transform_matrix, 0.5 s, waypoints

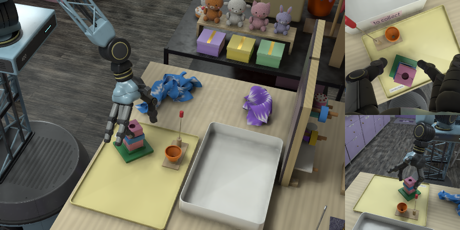R 683 -223 919, 36 -21 -91, -48 -88 1, 80, tips 0 -53 176, 30 125 157, 0 51 178, -30 125 157. Base. Camera 1040 -1297 2029, -17 71 -69, 97 25 2
matrix: 0.802 -0.477 0.360 0.683 -0.430 -0.879 -0.206 -0.223 0.415 0.011 -0.910 0.919; gripper: 0.080; thumb: 0.000 -0.053 0.176; index: 0.030 0.125 0.157; middle: 0.000 0.051 0.178; ring: -0.030 0.125 0.157
base: 0.000 0.000 0.000

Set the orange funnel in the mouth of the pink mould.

matrix: 0.832 0.109 0.543 0.749 0.098 -0.994 0.049 -0.242 0.545 0.013 -0.838 0.905; thumb: 0.000 -0.052 0.176
